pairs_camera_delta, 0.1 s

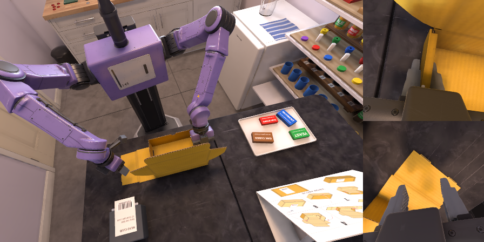R -256 197 693, 10 54 84, -88 -33 33, 54. L 105 147 761, 18 88 45, -97 23 -6, 13. Base. Camera 760, -7 -51 -85

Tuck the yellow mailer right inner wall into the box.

R: position x=-29 y=+22 z=+8 rotation rx=-0.9 ry=-10.7 rz=-15.1 | L: position x=+4 y=+7 z=+6 rotation rx=-0.7 ry=+0.2 rz=-0.1 grip=-5 | base forward=+0 left=+0 turn_left=+0.0
